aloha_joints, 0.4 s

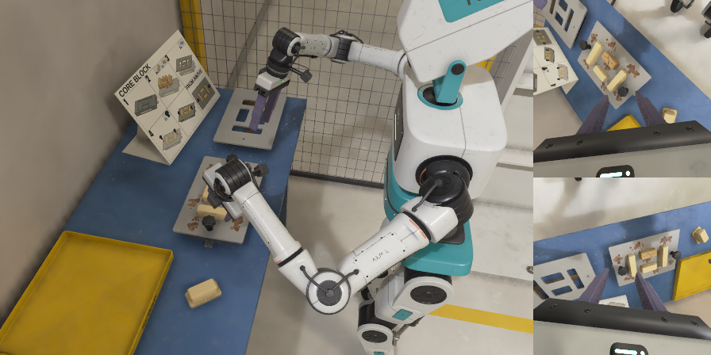R joints 76 34 -56 101 -105 101 81, 520 -127 1054, 25 18 -95, 34 90 26, 62. L joints 60 41 -40 94 -105 92 -90, 561 187 1018, 27 -38 -88, -71 54 -45, 62. Torso joints 393. Base. Camera 300 920 1942, 13 -67 -73, -98 -19 0
[1.048, 0.707, -0.694, 1.641, -1.835, 1.610, -1.565, 0.48, 1.330, 0.595, -0.981, 1.765, -1.834, 1.759, 1.416, 0.48, 0.393, 0.000, 0.000, 0.000]

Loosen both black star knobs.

[1.293, 0.410, -0.976, 1.182, -1.961, 1.767, -2.024, 0.48, 1.384, 0.373, -1.119, 1.350, -1.897, 1.768, 1.829, 0.48, 0.392, 0.000, 0.000, 0.000]
